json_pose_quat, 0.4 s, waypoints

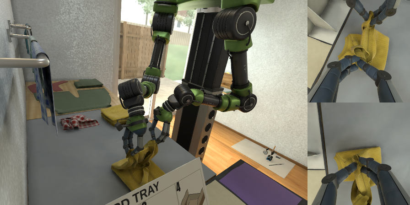R 481 181 977, 12 1 -99, 11 -99 0, 1, tips 0 -11 145, 12 7 147, -12 7 147. L 352 166 976, 44 27 -85, 28 -95 -16, 0, tips 0 4 145, 12 -6 147, -12 -7 145. Base. Camera 752 614 1382, -59 -73 -36, -80 59 12
{"right": {"position": [0.481, 0.181, 0.977], "rotation": [0.002, -0.997, -0.053, -0.061], "gripper": 0.001, "thumb": [0.000, -0.011, 0.145], "index": [0.012, 0.007, 0.147], "middle": [-0.012, 0.007, 0.147]}, "left": {"position": [0.352, 0.166, 0.976], "rotation": [0.112, -0.956, -0.118, -0.245], "gripper": 0.000, "thumb": [0.000, 0.004, 0.145], "index": [0.012, -0.006, 0.147], "middle": [-0.012, -0.007, 0.145]}, "base": [0.000, 0.000, 0.000]}

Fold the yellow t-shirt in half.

{"right": {"position": [0.477, 0.217, 0.943], "rotation": [0.001, -0.998, -0.049, -0.036], "gripper": 0.000, "thumb": [0.000, 0.020, 0.126], "index": [0.012, -0.019, 0.132], "middle": [-0.012, -0.018, 0.132]}, "left": {"position": [0.348, 0.202, 0.942], "rotation": [0.138, -0.953, -0.135, -0.232], "gripper": 0.001, "thumb": [0.000, -0.027, 0.123], "index": [0.012, 0.021, 0.132], "middle": [-0.012, 0.014, 0.134]}}
